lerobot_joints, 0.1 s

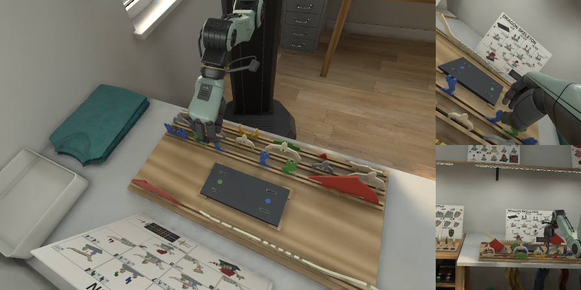R joints 11 -1 117 -6 -76 9, 564 -96 124, 6 -2 -100, 94 -34 7, 16, tips 19 38 148, 30 74 150, 8 74 150, -13 48 80. Torso joints 720. Base. Camera 936 26 656, -52 -17 -84, -10 99 -14
{"j1.pos": 10.8, "j2.pos": -0.9, "j3.pos": 117.4, "j4.pos": -6.4, "j5.pos": -76.0, "j6.pos": 8.7, "grip.pos": 14, "thumb_x.pos": 19.4, "thumb_y.pos": 38.3, "thumb_z.pos": 148.3, "index_x.pos": 30.3, "index_y.pos": 73.8, "index_z.pos": 149.7, "middle_x.pos": 7.8, "middle_y.pos": 74.1, "middle_z.pos": 149.6, "ring_x.pos": -13.4, "ring_y.pos": 48.3, "ring_z.pos": 80.0, "t1.pos": 719.5, "forward.pos": 0.0, "left.pos": 0.0, "turn_left.pos": 0.0}

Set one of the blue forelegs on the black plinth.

{"j1.pos": 10.7, "j2.pos": -1.3, "j3.pos": 116.6, "j4.pos": -6.8, "j5.pos": -74.9, "j6.pos": 9.4, "grip.pos": 14, "thumb_x.pos": 19.5, "thumb_y.pos": 38.2, "thumb_z.pos": 148.4, "index_x.pos": 30.3, "index_y.pos": 73.9, "index_z.pos": 149.7, "middle_x.pos": 7.8, "middle_y.pos": 74.2, "middle_z.pos": 149.6, "ring_x.pos": -13.2, "ring_y.pos": 48.3, "ring_z.pos": 80.6, "t1.pos": 719.5, "forward.pos": 0.2, "left.pos": 0.0, "turn_left.pos": 0.0}
